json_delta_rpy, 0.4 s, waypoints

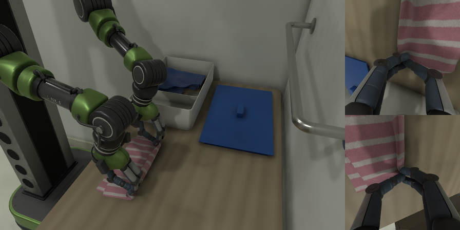R 527 -254 23, 33 5 -94, 94 2 33, 0, tips 0 -3 140, 12 5 144, -12 5 144. L 523 -56 23, 37 -3 -93, -93 -2 -37, 0, tips 0 9 141, 12 7 142, -12 3 143. Base. Camera 785 -626 574, -28 76 -58, 94 34 -1

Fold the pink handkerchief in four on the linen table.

{"right": {"position": {"x": 6.1, "y": 0.3, "z": -3.3}, "rotation": {"roll": 0.0, "pitch": 9.3, "yaw": 0.0}, "thumb": {"thumb_x": 0.0, "thumb_y": 20.5, "thumb_z": -13.2}, "index": {"index_x": 0.0, "index_y": -18.2, "index_z": -10.5}, "middle": {"middle_x": 0.0, "middle_y": -18.4, "middle_z": -10.1}}, "left": {"position": {"x": 4.4, "y": -0.4, "z": -3.3}, "rotation": {"roll": -0.3, "pitch": 5.9, "yaw": 0.0}, "thumb": {"thumb_x": 0.0, "thumb_y": -23.8, "thumb_z": -14.8}, "index": {"index_x": 0.0, "index_y": 17.6, "index_z": -11.8}, "middle": {"middle_x": 0.0, "middle_y": 19.0, "middle_z": -12.0}}, "base": {"forward": 0.0, "left": -0.1, "turn_left": 0.0}}
